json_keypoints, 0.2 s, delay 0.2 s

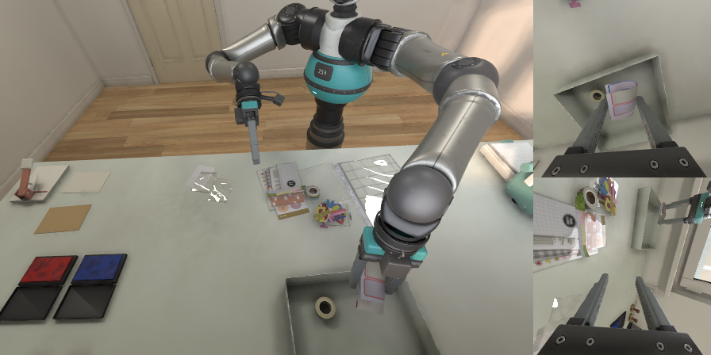R 458 69 147, 52 63 -58, 37 44 82, 50. L 524 440 110, 13 10 -99, -56 83 0, 52. Camera 747 420 584, -45 -49 -75, -70 72 -5
{"right": {"points": [395.7, -6.5, 216.7, 444.5, 53.8, 118.7, 470.7, 84.8, 175.9]}, "left": {"points": [507.6, 428.8, 228.6, 503.3, 470.0, 110.3, 543.8, 410.4, 110.0]}}

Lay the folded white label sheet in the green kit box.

{"right": {"points": [395.9, -6.6, 217.0, 444.6, 53.8, 118.9, 470.9, 84.8, 176.2]}, "left": {"points": [512.1, 459.5, 173.8, 504.7, 500.0, 55.6, 550.5, 445.3, 55.5]}}
